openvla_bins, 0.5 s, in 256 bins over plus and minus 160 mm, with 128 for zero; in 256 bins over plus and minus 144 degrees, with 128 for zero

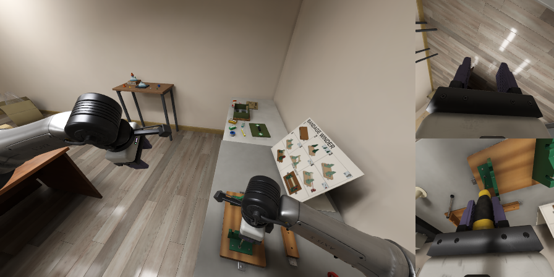R 119 271 412, 0 80 60, 34 -56 75, 30. L -192 50 408, 8 49 87, 4 87 -49, 52. Base. Head 29 37. Camera 654, 0 -80 -60

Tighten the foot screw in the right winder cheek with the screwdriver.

126 128 128 128 171 161 0 128 128 128 128 128 128 141 128 128 128 128 128
